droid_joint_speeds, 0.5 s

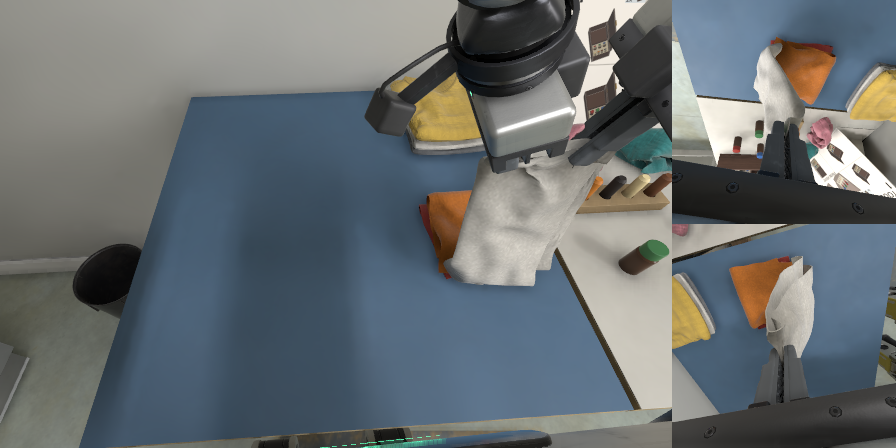R joints 97 80 -77 132 101 -92 -37, 336 -272 322, 18 14 -97, -98 2 -17, 3. L joints 112 -4 -96 97 97 -57 10, 335 -190 321, 15 -43 -89, 98 -2 17, 3. Torso joints 443. Base. Head -5 55. Camera 112 -6 545, 57 -5 -82, -9 -100 0

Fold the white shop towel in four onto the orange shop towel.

[-0.14, -0.11, -0.14, -0.16, -0.28, 0.23, -0.09, 1.00, -0.13, -0.03, -0.14, -0.17, -0.14, 0.09, -0.15, 0.97, 0.001, 0.000, 0.000, 0.000, 0.00, 0.00]
